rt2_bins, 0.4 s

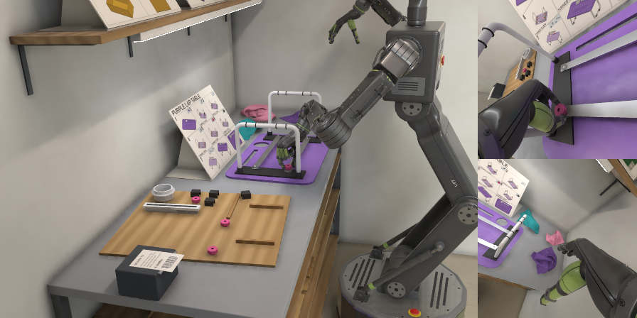R 353 -345 410, -1 0 -100, 100 -1 -1, 96, tips 15 -12 123, 21 106 124, 4 106 125, -13 107 122, -28 104 102. L 410 235 41, -9 12 -99, -83 -56 1, 10, tips 16 -29 124, 15 -65 125, 7 -44 67, -10 -39 59, -21 -39 53. Base. Camera -176 1847 742, 41 -84 -36, -91 -42 -5

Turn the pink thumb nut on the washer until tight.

0 128 128 128 128 128 128 0 128 128 128 128 128 128 128 128 128 128 128 128 128 128 128 128 128 127 127 128 95 255 128 128 128 128 128 128 128 128 125 128 127 127 128 127 127 128 128 128
